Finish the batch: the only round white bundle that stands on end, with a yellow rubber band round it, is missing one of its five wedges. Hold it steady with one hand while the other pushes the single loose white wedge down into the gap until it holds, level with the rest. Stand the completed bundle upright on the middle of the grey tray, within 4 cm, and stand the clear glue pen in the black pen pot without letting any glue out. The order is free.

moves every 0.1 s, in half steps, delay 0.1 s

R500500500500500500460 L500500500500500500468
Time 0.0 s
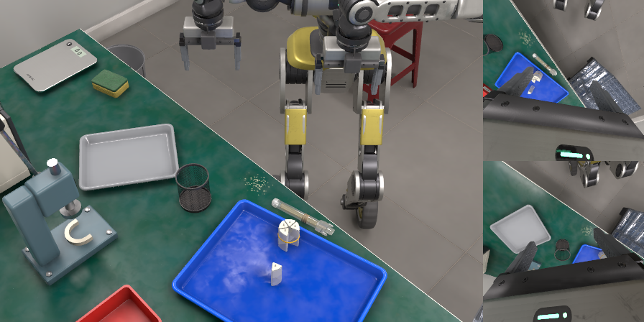C549 R475727524500600500600500498110e435691581 L550717488500600500600500497110e618674509

R501512498501506498460e501498503 L497506496503496504500
R504530496502516496460e502494505 L495516493504488509500
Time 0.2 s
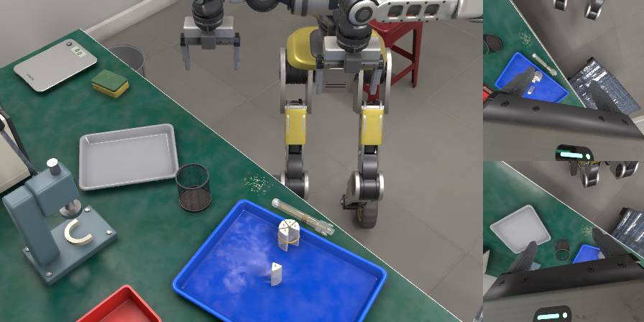C549 R475728524500600500600500497090e435691581 L549717488500600500600500497090e618674509

R507546490501526494469e500500504 L492524489507480513500
R508556488501534494500 L488530487510474516500
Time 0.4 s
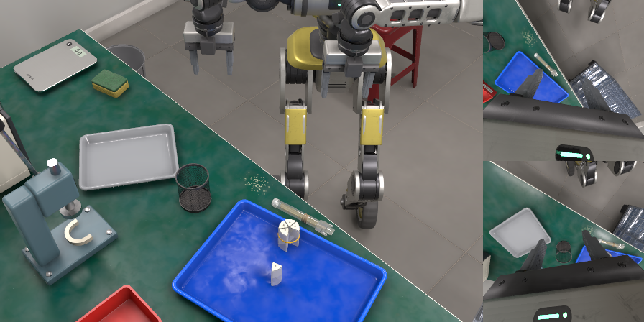C549 R476732523501600501599499489056e435690581 L549719487496600502600504503078e619675508

R508564488502538492500 L487534485511472519500
R509566487502538492500 L488534483512472521500
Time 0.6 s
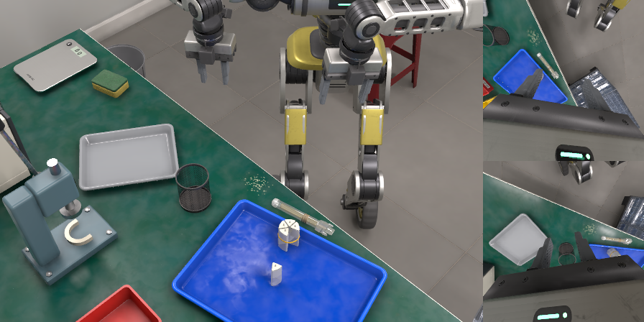C549 R477738522504600501597496476044e435691581 L547722486489599505598510514078e620678507

R509562482502536492500e492532489 L487534482510472521500
R511556479502536492500e491540482 L487534482510472521500
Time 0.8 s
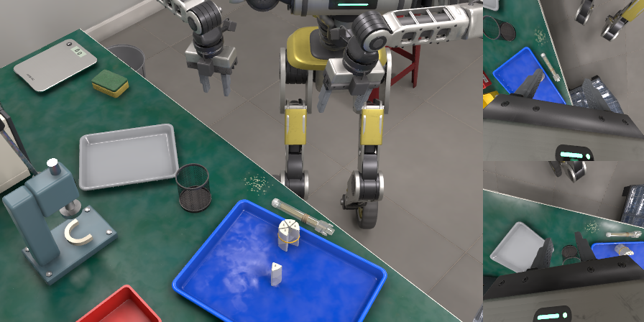C549 R478746520507600501592493462044e434693581 L546726484480598508595517525078e623681505

R512550472502538492500e493552474 L487532482511470519500
R514542467502538492500e493596465 L487532482513470520500
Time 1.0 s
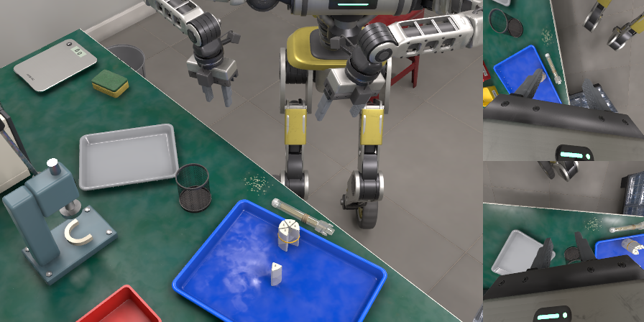C549 R479752518511599500586491450044e433698579 L545730482472596509590523536078e626685504

R516532459502538492500e502638452 L487532482512472521500
R519526449500538491500e517632444 L487532482510472521500
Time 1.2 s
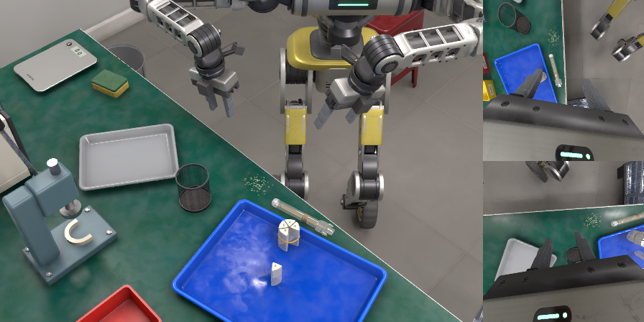C549 R480756514514599499577488438044e432708575 L543733480464593510584528547078e628689503

R521518441502536492500 L487532480511472519500
R522512437502536492500 L487532480511472519500
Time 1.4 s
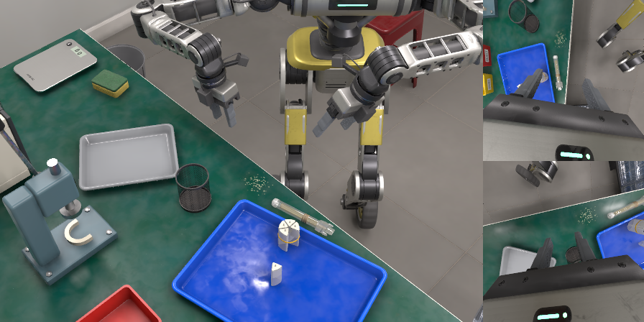C549 R482758508517598497567486427044e434723569 L542737478456589509576532557078e631692503

R524506434502538492500e522532442 L487534480510472521500
R522506433502538492500e520514447 L489532481510472521500
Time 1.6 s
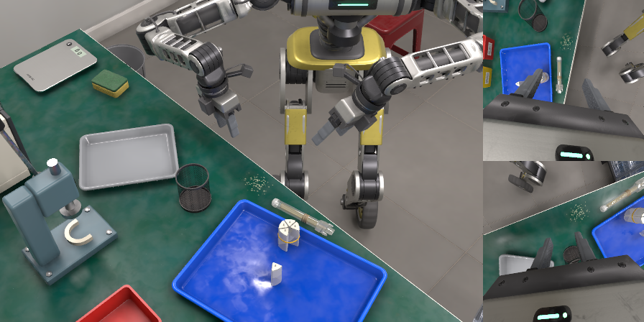C549 R485760501520598496556485419044e437731562 L540741476449585508567534566078e633696502

R521504432501536494500e523518449 L490530479511472519500
R522506433502536492500 L488532479511472519500
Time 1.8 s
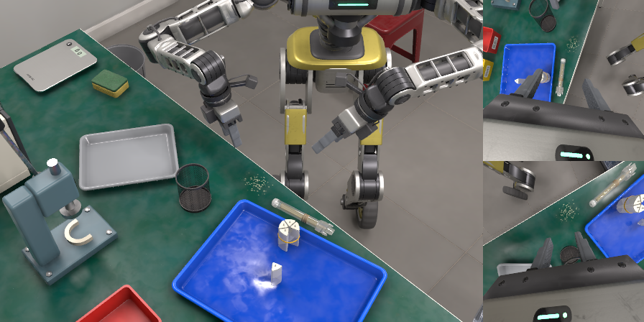C549 R487760493522597493543484411044e439732556 L539744474442581505557536574078e635700502

R523506431500538491500 L488532479510472521500
R521506430500538491500 L487532480510472521500
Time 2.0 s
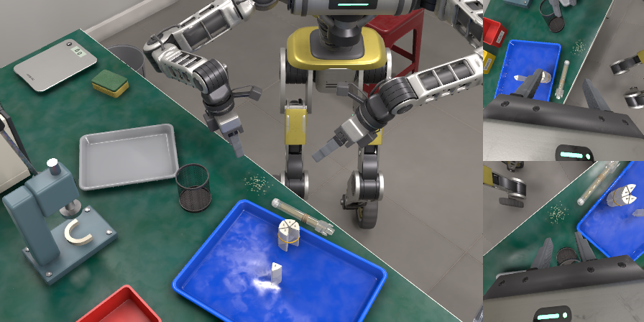C549 R490761486524597491530484406044e443735550 L538748471436576502546537581078e637703502

R521506432502538492500 L488530479513470520500
R521506432502538492500 L488530479513470520500
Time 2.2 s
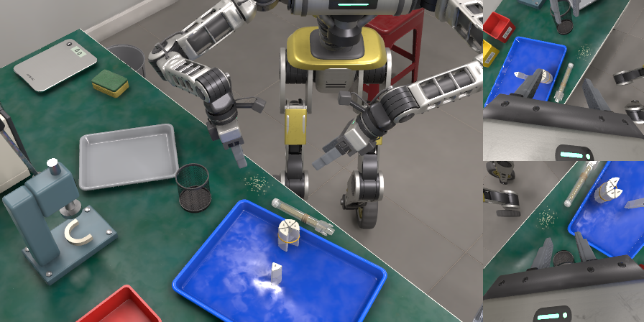C549 R492761478525596488515484403044e446737544 L536751469430571497534536587078e639707503

R522504433499536493500 L491530478510472521500
R521504432499536493500 L491532478510472521500
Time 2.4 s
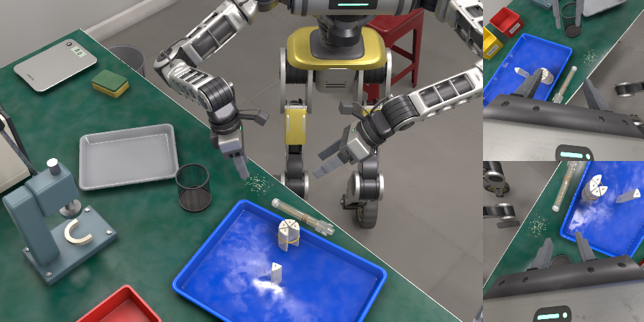C549 R494762471526595485501484401044e450739539 L535754467425566492521534592078e640710503

R521506430502538492500 L491532478511472519500
R521506430502538492500 L491532478511472519500
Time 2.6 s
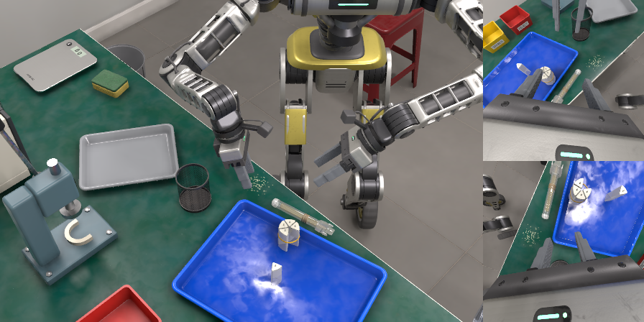C549 R497762463527595482487485402044e454740535 L534758464421560487508532595078e641713503

R521506432502538492500 L491532478511470519500e496508500
R521504432500538491500e541502462 L491530478510470521500e490496497
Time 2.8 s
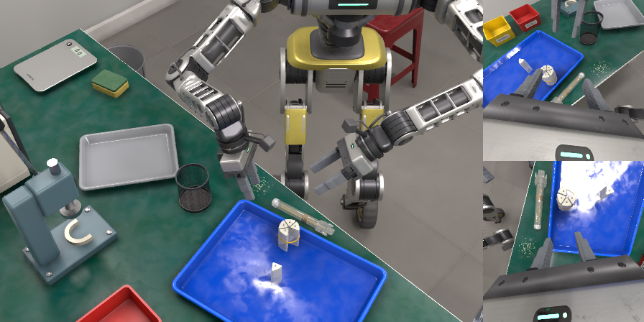C549 R499763456527594479472487405044e458740530 L533761461419555480496528596078e641716504

R517504439499534493500e539504466 L491528478509474518500e485492495
R514506449500528496500 L496524482508480515500e485498495
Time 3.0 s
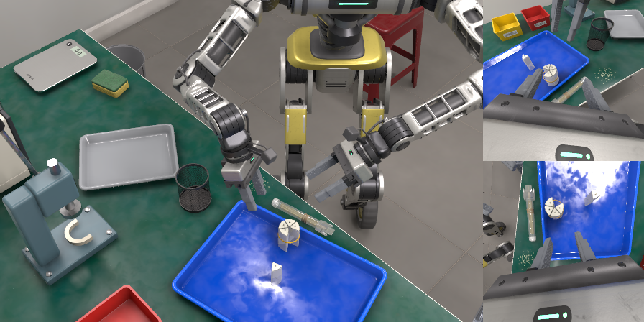C549 R501764448527593476458488410044e463740526 L532765459418550473483523596078e640716503

R513502455500524496500 L494516486507482513500e494518499
R514504453501526494500 L493522487509480513500e504570511
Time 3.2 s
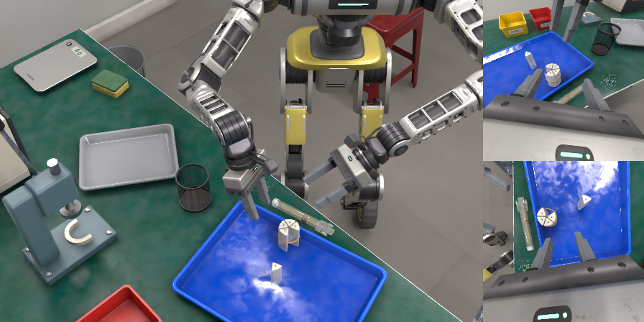C549 R503764443526593473449490414044e467740522 L531767457417547469476520595078e638715503

R518506442501530494500 L492526480509476518500
R520504434501536494500 L497530474509472518500
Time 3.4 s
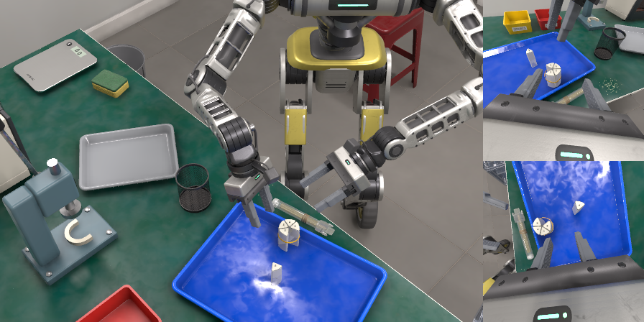C549 R504764437526592471440492420044e470739519 L530769456417543464467515593078e639722504

R521504432500538491500 L497532474511472519500
R518506433500538491500 L496526478509474518500
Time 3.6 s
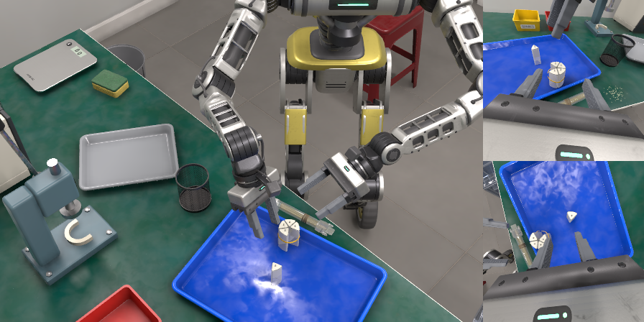C549 R507765430524592468430494429044e476737515 L530773453418539457457508590078e639736508

R517512435501536494500 L497522483507480513500
R517520444501532494500 L499514488503486508500
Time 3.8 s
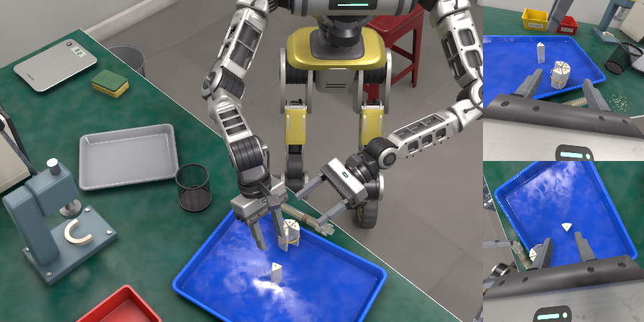C549 R509766423522591466420497440044e481734512 L529776451420536451449502586078e636746512

R512534462501526494500 L500506496
R506534479499518497500 L500502500
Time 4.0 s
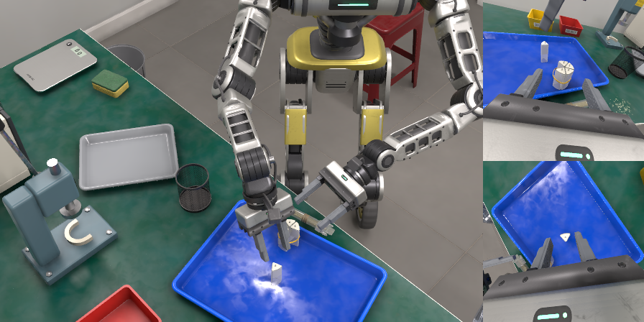C549 R511768417521591464414499449044e488730508 L529777450422534448445500584078e635751515

R503520490 L500498500500500500500
R501506498
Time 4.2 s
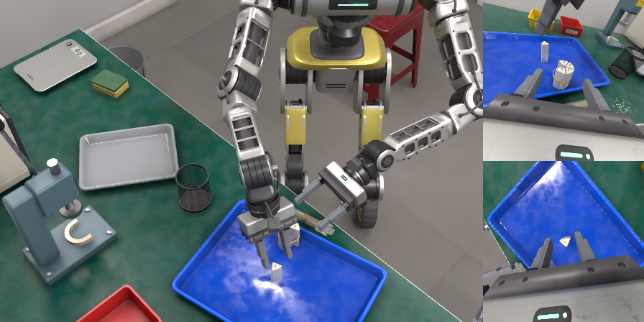C549 R511772416519591463411500454044e491730507 L529777450422534448445500583078e634752515

hold
hold
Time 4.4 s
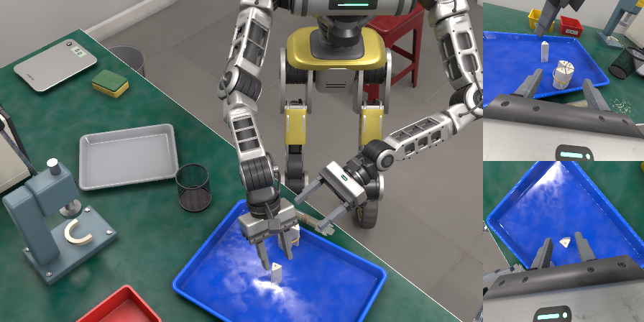C549 R511772416519591463411500454044e491730507 L529777450422534448445500583078e634752515

R499524502500500500496 L483516489500500500488
R500544504500498500500 L467534481
